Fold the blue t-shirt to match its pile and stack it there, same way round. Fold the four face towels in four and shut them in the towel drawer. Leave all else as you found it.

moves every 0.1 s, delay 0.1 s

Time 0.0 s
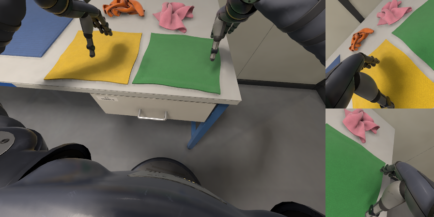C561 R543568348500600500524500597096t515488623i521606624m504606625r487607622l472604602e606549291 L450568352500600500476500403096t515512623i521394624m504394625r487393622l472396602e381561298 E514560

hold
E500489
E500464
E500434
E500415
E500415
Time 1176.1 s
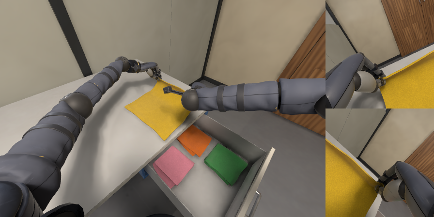C544 R540603375515590541540457581000t516546622i517560627m503554625r488549622l472550609e586539295 L496603420550586509435544438000t516459625i521447626m503449625r487453622l473451609e432574328 E516544

hold
L498500501501500500500
hold
L499500501
L499499501
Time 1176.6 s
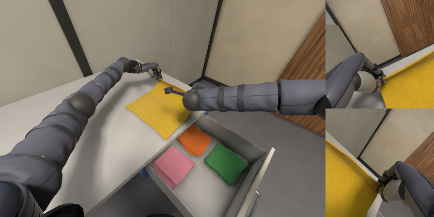C544 R541603375515590541540457581000t516546622i517560627m503554625r488549622l472550609e587539295 L497604421550586509435545438000t516459625i521447626m503449625r487453622l473451609e433575328 E516544

R501497498 L497496500
R500493497 L496492498
R499489495 L494488496
R497485493 L492485495e483494496
R495482491501501499500 L489482492e478493495
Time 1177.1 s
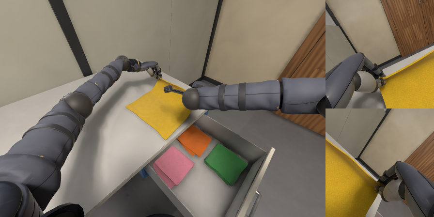C544 R540601374515590541540457581000t516546622i517560627m503554625r488549622l472550609e587538294 L496601420550586509435545438000t516459625i521447626m503449625r487453622l473451609e430574328 E516544

R492480489 L487480489501499499500e473495493
R489482487501500499500 L484482487
R488485485 L482485485501500499500
R486489483501500499500 L481488483501500499500
R485492482 L480491482501500499500
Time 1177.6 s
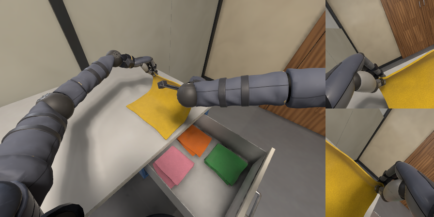C544 R535591369516589543540455580000t516546622i517560627m503554625r488549622l472550609e586532294 L490591413551585511436546438000t516459625i521447626m503449625r487453622l473451609e417572324 E516544

R484494481502501499500 L479494482501500499500
R483495481502501499500 L479496482501500498500
R483498481502500499500e486496503 L479498481502500498500
R484501481502500499500e486496503 L479501481502500499500
R484504480502500498500 L480504481502500498500
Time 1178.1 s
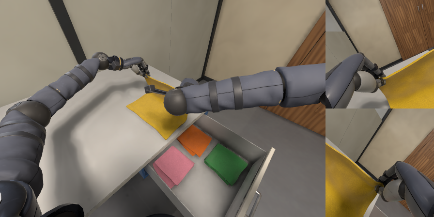C544 R525588359517587546539451578000t516546622i517560627m503554625r488549622l472550609e580530295 L479588403554583513438550440000t516459625i521447626m503449625r487453622l473451609e401573314 E516544

R484506480502500498500 L481506481
R484508481502501499500 L481508481502500498500
R485510481502501499500e485513507 L481509482502500498500e479500479
R485513481502500498500e487521508 L482512483502500498500e481499480
R486515482502500498500e488527508 L483514484502500498500
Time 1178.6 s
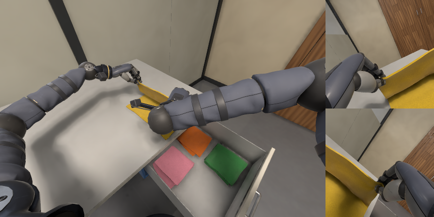C544 R516591349519585550539447576000t516546622i517560627m503554625r488549622l472550609e572533298 L470592392556581516439554441000t516459625i521447626m503449625r487453622l473451609e389574303 E516544

R487518484503500498500e488529507 L485517485502500498500
R488520485503500499500e488532506 L486520487502500498500
R490522487502500499500e491534505 L487522489502500498500
R491523488502500499500e491533504 L489522490502500498500
R493525489503499498500e488525502 L490524491502500498500
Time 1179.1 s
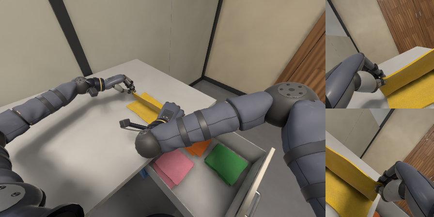C544 R509601341521582553537443573000t516546622i517560627m503554625r488549622l472550609e565550301 L462602384560578519441558444000t516459625i521447626m503449625r487453622l473451609e383577293 E516544

R493526491e487516501 L491525492e498511494
R495522493502499499500e489511500 L493522494501500499500e501518490
R497518494502499499500 L495518496502499499500e504521491
R499515496501499499500 L497516497501499499500e504518493
R500510498 L497510500e503511497
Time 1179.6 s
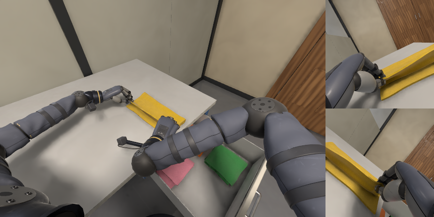C544 R505613337521579557534439571000t516546622i517560627m503554625r488549622l472550609e559558302 L459614380562576521443561445000t516459625i521447626m503449626r487453622l473451609e382584288 E516544

R501506499500499500500 L498506500
L499502501500500500500
Rt503524487
hold
R501501499
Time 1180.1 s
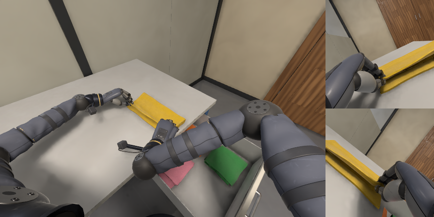C544 R505615337521579558533439572000t516546622i517560627m503554625r488549622l472550609e558560302 L458616380562575521444562446000t516459625i521447626m503449626r487453622l473451609e383587287 E516544

R501500499499500500500t502517492i502480493m501495497r500502500l500503500e505504500 L499500501499500501500t502475489i499515494m501506497r500497500l500497500
R501500500498499501500t500501499i503490496m501500499r500506500l500506500e508508499 L499500501499500502500t500490496i499506497m501500498r500494500l500495500
R502499501497499501500t499489502i503499498m501505500r500510500l500512500e510506499 L500499501498500502500t499506499i499491500m501491499r500489500l499488501
R502499500497499501500t498489502i502498498m500504500l500506500e510505499 L500498501498499502500t498502500i498498499m501497500r500494500l499494500
R501500500497498501500t497484502i501504499m500509501r500508500l500506500e510506499 L500499501498500502500t499511500i499491499m501489500r500493499l500490500
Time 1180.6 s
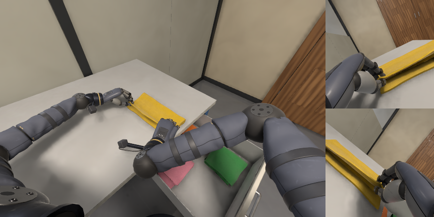C544 R505615337519581556533441574003t517540623i521559626m504557625r488557622l472559609e561562301 L458616380561577519442560444002t516461624i521442626m504444625r487445622l472443610e383586288 E516544

R500499501498498501500t498491501i500504500m500505500l500505500e510506499 L501499501498500502500t499507500i500497499m500496500r500495500l501495500
R501499501498499501500t499492500i500507500m500507500r500507500l500508500e507508498 L501499501498500502500t500510500i500492500m500491500r500491500l500492500
R501499501498499501500t500498500i500504500m500503500r500504500e507508498 L501498500498500502500t500503500i500498500m500497500r500495500l500496500
R500499500498498501500t501496500i500506500m500506500r500506500l501507500e507507498 L501499500498500502500t500507500i500493500m500493500r500492500l500492500
R500499500497498501500m500504500e508507498 L501499500498500502500
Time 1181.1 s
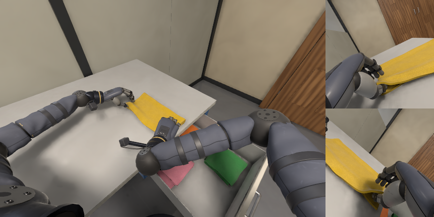C544 R505615337516584552532445577023t515527624i521566625m504566625r488566622l472568609e566566301 L458616380558580517440555442021t515471624i521436625m504435625r487436621l472433609e382583289 E516544

R499500497497497501500l500503500 L497499498499500502500t500504500
R497500493498494501500e508506498 L495500494499500502500
R495499491498493501500t500499500e510506498 L493500493498500502500
R496499491498493501500t500498500i500501500m500501500r500502500l500501500e510505498 L494499493t500502500i500499500m500499500r500498500l500499500
R496492494498492501500e510499498 L495492495499500501500
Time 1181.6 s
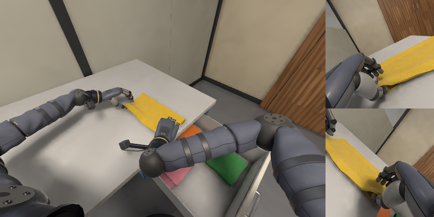C544 R503615334510586549525450583030t515525624i521569625m504570625r488570622l472572609e570569300 L456615378555583514438551440030t515475624i521431625m504431625r487430622l472428609e381580288 E516544

R497485497498491501500t500497500i500503500m500502500r500502500l500502500e513490499 L497485497498500502500t500503500i500498500m500498500r500498500l500498500
R498482498498490500500t500498500i500502500e515483500 L498481498498500502500
R498482498498490500500t500497500i500503500m500502500r500502500l500503500 L499482498498500502500t500503500i500498500m500497500r500498500l500497500
R497481498498490501500m500502500 L498481498i500498500
R498481499498491501500t500498500i500502500m500503500r500503500l500503500 L498481498499500501500t501502500i500497500m500497500r500497500l500497500
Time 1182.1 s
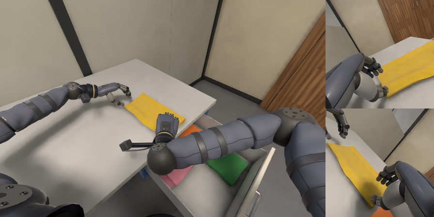C544 R501606332501588547510453588036t515521624i521573625m504572625r488573622l472575609e577563299 L454607377552585512437547439036t514479624i521428625m504428625r487427622l472425609e378574287 E516544

R498482498498491500500m500502500 L498481498498500502500i500498500
R498483498498491500500t500499500l500501500 L499483498m500499500l500499500
R499489499498494500500 L500490499t500501500
hold
hold
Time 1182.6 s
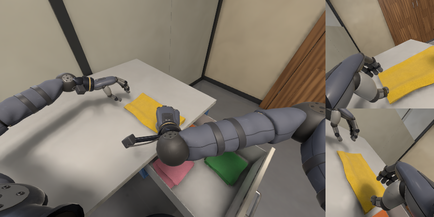C544 R500598331494590543498456590039t515520624i521574625m504574625r488575622l472577609e583558297 L454599376550586510436545438040t515480624i521426625m504425625r487425622l472423609e377570287 E516544

hold
L500500500
Re499497500 L500499500
R500496500 L500496500
R500490500e500488500 L500490500e500490501
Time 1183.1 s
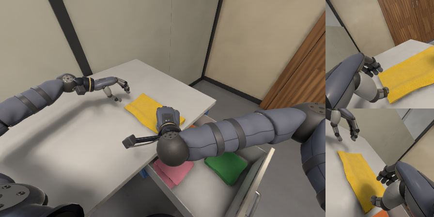C544 R500600331494590543498456590040t515520624i521574625m504574625r488575622l472577609e584558297 L454600376550586510436545438040t515481624i521426625m504425625r487425622l472423609e377571287 E516544

R500483500e500482500 L500482499e500484501
R500476500e501478500 L500475499500500501500e500478500
R500473499e501477500 L500474499e500477501
R501478499e501479500 L500478500e500480501
R500483500e500483500 L500483501e500483500
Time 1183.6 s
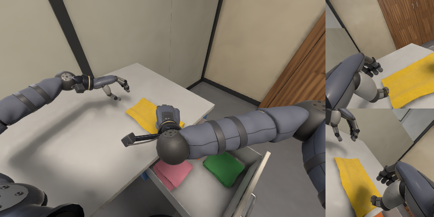C544 R500597331494590544498456590040t515520624i521574625m504574625r488575622l472577609e584557298 L453598376550586510435544438040t515481624i521426625m504425625r487425622l472423609e377570288 E516544

R500483501e500483500 L500483501e500483500
R500483500e500483500 L500483500e500483500
R500482499e501482500 L500482499e500483500
R500482499e500482500 L501482499e500483500
R500483500e500483500 L501483500e500483500
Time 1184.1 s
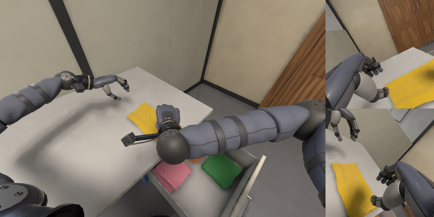C544 R500597331494590543498456590040t515520624i521574625m504574625r488575622l472577609e584557297 L454597376550586510436544438040t515481624i521426625m504425625r487425622l472423609e377570287 E516544

R500484500e501484500 L500484500e500483500
R500484500e501483500 L500483500e500483500
R500485500e500484500 L500485500e500484500
R500490500e500487500 L500490500e501486500
Re500494500 Le501492501
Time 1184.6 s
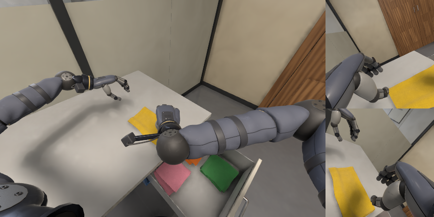C544 R500597331494590543498456590040t515520624i521574625m504574625r488575622l472577609e584557297 L454598376550586510436544438040t515481624i521426625m504425625r487425622l472423609e377570288 E516544

hold
hold
hold
hold
R503503501500498500500t500499500i500501500m500501500r500501500l500501500 L500499497500502501500
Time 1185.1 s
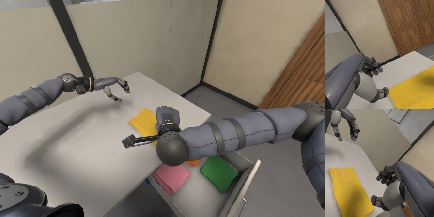C544 R500599331494590543498456590040t515520624i521574625m504574625r488575622l472577609e584557297 L454600376550586510436544438040t515481624i521426625m504425625r487425622l472423609e377569287 E516544

R506508503499495500500t500497500i500503500m500503500r500502500l500503500 L500499496499504502500
R509512504498493499500r500502500 L500498494498505503500
R511516506497491499500t500496500i500504500m500503500r500503500l500503500 L500498491498507504500
R513520508497488498500t500496500i500504500m500503500r500504500l500503500e525501488 L500498488498510505500
R515524509497486498500t500496500m500503500r500504500l500503500e527499486 L500497486497512507500
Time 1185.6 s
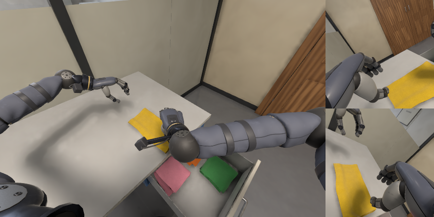C544 R504606334490591539486460590047t515516624i521578625m504578625r488578622l472581610e591559294 L453599372546589503427539444040t515481624i521426625m504425625r487425622l472423609e378569288 E516544

R515525509496485498500t500495500i500504500m500505500r500505500l500504500e527501485 L501498484497513508500
R515526508496485497500m500503500e522504486 L502498483498513508500
R513525507496486497500t500495500i500505500m500505500r500505500l501505500e517501489 L502498483498513508500
R511524507497486498500m500503500r500503500l501503500e513500491 L502499482499513508500
R509523506497487499500t500495500i500505500m500505500r500505500e510499493 L502499481499514508500
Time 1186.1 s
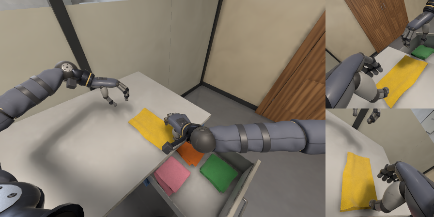C544 R511619338486595529459467585060t515509624i521584625m504584625r488585622l472588610e603559288 L453598363531595490411525462040t515481624i521426625m504425625r487425622l472423609e379569292 E516544

R508523505496488498500r500503500l500502499 L503499481500514508500
R507523504496488498500t500496500i500504500m500505500r500504500l500504499 L505499480500514508500
R506522504497489498500t500497500i500503500r500503500l500505499 L505499480500513508500
R506521504497490498500t500496500i500504500m500504500r500504500l500504499 L505500479501513507500
R505519504498490498500t500496500i500504500m500503500r500504500l500503499 L505500479502513507500
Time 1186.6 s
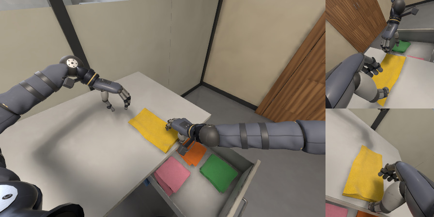C544 R515633340484597520440475576071t515504624i521590625m504590625r488591622l473593608e606558286 L455598352513598485402511487040t515481624i521426625m504425625r487425622l472423609e381569295 E516544

R503516503498492498500m500503500 L505499480502512506500
R502513501498494499500t500497500i500502500r500502500l500502499 L505499484501510505500
R501510501499496499500 L504500488501507504500
R501507501499497499500 L503500491501505503500
L501500495500503501500
